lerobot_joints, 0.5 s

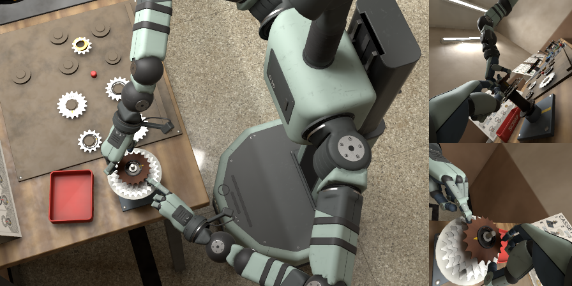R joints 124 16 61 102 42 2 -35, 521 14 977, 0 0 -100, 83 56 0, 31, tips 12 9 91, 13 69 91, 5 37 63, -8 34 55. L joints 102 64 36 121 -35 -6 -107, 466 114 936, 42 -62 -66, -37 55 -75, 0, tips 27 -65 79, 24 -94 101, 4 -34 54, -8 -32 49. Torso joints 697. Base. Camera 509 588 2453, -13 -35 -93, -95 32 1
{"right_j1.pos": 124.3, "right_j2.pos": 16.0, "right_j3.pos": 61.2, "right_j4.pos": 102.0, "right_j5.pos": 42.0, "right_j6.pos": 1.6, "right_j7.pos": -34.6, "right_grip.pos": 38, "right_thumb_x.pos": 11.9, "right_thumb_y.pos": 9.3, "right_thumb_z.pos": 90.8, "right_index_x.pos": 12.9, "right_index_y.pos": 68.7, "right_index_z.pos": 91.0, "right_middle_x.pos": 5.1, "right_middle_y.pos": 36.6, "right_middle_z.pos": 62.7, "right_ring_x.pos": -8.2, "right_ring_y.pos": 33.6, "right_ring_z.pos": 55.2, "left_j1.pos": 102.3, "left_j2.pos": 64.3, "left_j3.pos": 35.9, "left_j4.pos": 121.4, "left_j5.pos": -34.5, "left_j6.pos": -6.1, "left_j7.pos": -107.0, "left_grip.pos": 0, "left_thumb_x.pos": 27.2, "left_thumb_y.pos": -65.3, "left_thumb_z.pos": 79.2, "left_index_x.pos": 23.7, "left_index_y.pos": -94.3, "left_index_z.pos": 101.4, "left_middle_x.pos": 4.4, "left_middle_y.pos": -34.1, "left_middle_z.pos": 53.8, "left_ring_x.pos": -8.0, "left_ring_y.pos": -31.5, "left_ring_z.pos": 49.1, "t1.pos": 696.7, "forward.pos": 0.0, "left.pos": 0.0, "turn_left.pos": 0.0}

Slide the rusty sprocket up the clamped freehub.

{"right_j1.pos": 123.6, "right_j2.pos": 15.7, "right_j3.pos": 60.7, "right_j4.pos": 102.0, "right_j5.pos": 41.6, "right_j6.pos": 1.9, "right_j7.pos": -34.8, "right_grip.pos": 37, "right_thumb_x.pos": 12.2, "right_thumb_y.pos": 9.5, "right_thumb_z.pos": 90.0, "right_index_x.pos": 12.5, "right_index_y.pos": 69.1, "right_index_z.pos": 91.2, "right_middle_x.pos": 5.2, "right_middle_y.pos": 36.3, "right_middle_z.pos": 63.1, "right_ring_x.pos": -7.8, "right_ring_y.pos": 33.2, "right_ring_z.pos": 54.9, "left_j1.pos": 101.0, "left_j2.pos": 63.8, "left_j3.pos": 35.8, "left_j4.pos": 120.8, "left_j5.pos": -35.6, "left_j6.pos": -6.2, "left_j7.pos": -107.3, "left_grip.pos": 0, "left_thumb_x.pos": 27.8, "left_thumb_y.pos": -65.9, "left_thumb_z.pos": 79.6, "left_index_x.pos": 24.5, "left_index_y.pos": -92.3, "left_index_z.pos": 101.5, "left_middle_x.pos": 4.4, "left_middle_y.pos": -34.1, "left_middle_z.pos": 53.7, "left_ring_x.pos": -8.1, "left_ring_y.pos": -31.6, "left_ring_z.pos": 49.8, "t1.pos": 696.5, "forward.pos": 0.0, "left.pos": 0.1, "turn_left.pos": 0.0}
